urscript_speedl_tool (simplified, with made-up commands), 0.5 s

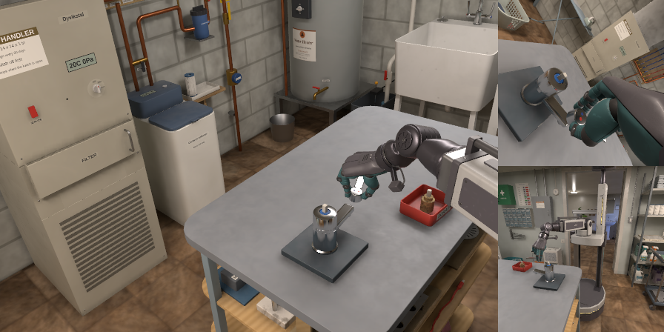R 206 642 879, 3 96 28, -89 -11 45, 23, tips 14 26 122, 24 63 123, 5 65 122, -8 29 64, -17 31 56. Camera 1678, -5 53 85, 100 9 0

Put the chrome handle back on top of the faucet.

speedl(in_tool([0.111, 0.094, -0.052, 0.31, 0.11, 0.53]), a=5)
rq_move(231)
set_thumb([0.000, 0.000, 0.000])
set_index([0.000, 0.000, 0.000])
set_middle([0.000, 0.000, 0.000])
set_ring([0.000, 0.000, 0.000])
set_little([0.000, 0.000, 0.000])
